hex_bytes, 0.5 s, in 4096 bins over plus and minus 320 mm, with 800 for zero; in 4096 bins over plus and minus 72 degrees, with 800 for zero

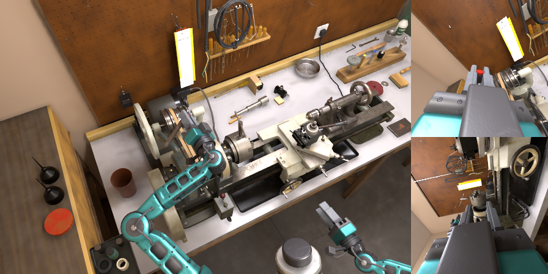R 402 1041 397, -46 8 88, 3 100 -7, 32. L -81 802 638, -46 2 89, 62 72 31, 15. Camera 1352, -1 83 56, 100 2 0

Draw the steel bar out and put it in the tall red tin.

800800800800800800A7D51A6A09D085C71872FFFD
